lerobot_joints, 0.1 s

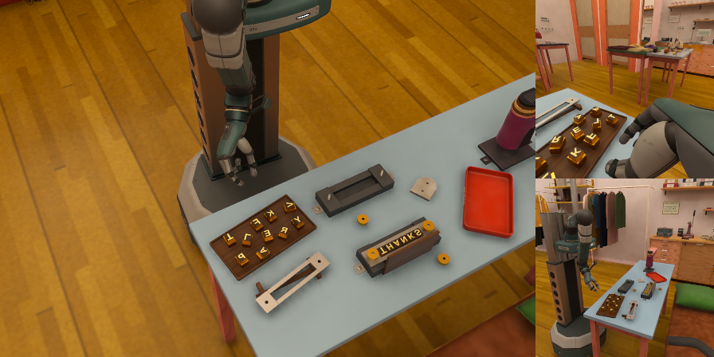R joints 30 69 142 -83 53, 390 -148 809, 59 21 -78, 35 -93 2, 15, tips 15 25 125, 15 68 125, 6 44 75. Torso joints 712. Camera 1160 -403 1894, -55 22 -80, 39 92 -1
{"j1.pos": 29.8, "j2.pos": 68.9, "j3.pos": 142.0, "j4.pos": -83.3, "j5.pos": 52.7, "grip.pos": 16, "thumb_x.pos": 15.2, "thumb_y.pos": 25.5, "thumb_z.pos": 124.5, "index_x.pos": 15.1, "index_y.pos": 68.3, "index_z.pos": 125.3, "middle_x.pos": 6.3, "middle_y.pos": 43.6, "middle_z.pos": 74.8, "t1.pos": 712.2}

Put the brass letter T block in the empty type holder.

{"j1.pos": 29.8, "j2.pos": 66.5, "j3.pos": 141.0, "j4.pos": -79.2, "j5.pos": 44.7, "grip.pos": 16, "thumb_x.pos": 15.3, "thumb_y.pos": 25.2, "thumb_z.pos": 124.6, "index_x.pos": 14.8, "index_y.pos": 67.8, "index_z.pos": 125.4, "middle_x.pos": 6.3, "middle_y.pos": 43.6, "middle_z.pos": 74.8, "t1.pos": 712.2}
